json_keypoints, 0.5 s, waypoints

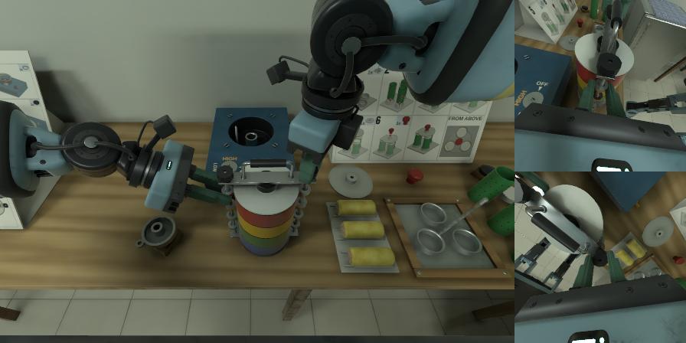R 432 -88 1033, -1 0 -100, 84 -55 0, 26. L 429 60 972, 1 -86 -52, -100 -1 -1, 21. Base. Head 0 50. Camera 182 0 1325, 64 0 -77, 0 -100 0
{"right": {"points": [432.8, -87.0, 1153.1, 413.0, -75.2, 1033.1, 451.2, -100.1, 1033.0]}, "left": {"points": [427.7, 163.0, 1033.4, 408.7, 60.0, 971.4, 449.7, 60.3, 971.8]}, "base": [0.0, 0.0, 0.000], "head": [0.001, 0.874]}

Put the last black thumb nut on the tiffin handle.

{"right": {"points": [433.3, -87.5, 1150.0, 435.7, -77.5, 1030.0, 431.7, -97.2, 1030.0]}, "left": {"points": [428.7, 163.4, 1033.6, 419.9, 60.5, 971.5, 440.3, 60.7, 971.8]}, "base": [0.0, -0.1, 0.000], "head": [0.002, 0.874]}
